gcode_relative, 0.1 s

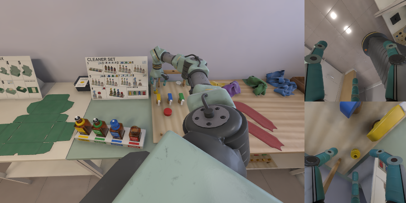R 467 -625 87, -2 0 -100, 63 77 -2, 84, tips 0 -56 147, 41 24 146, -40 23 147. L 304 429 349, 0 0 -100, 50 -87 0, 142, tips 0 82 147, 71 -41 147, -71 -41 147. Base. Head -52 47. Camera 73 -63 659, 41 -53 -74, -79 -61 0

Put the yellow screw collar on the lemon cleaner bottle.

T1 G91 G1 X0.8 Y-0.1 Z-3.6 A0.0 B0.0 C0.0 S65.4
T1 M100 (thumb) 0.0 3.1 0.0
T1 M100 (index) -2.8 -1.8 0.0
T1 M100 (middle) 2.9 -1.8 0.0
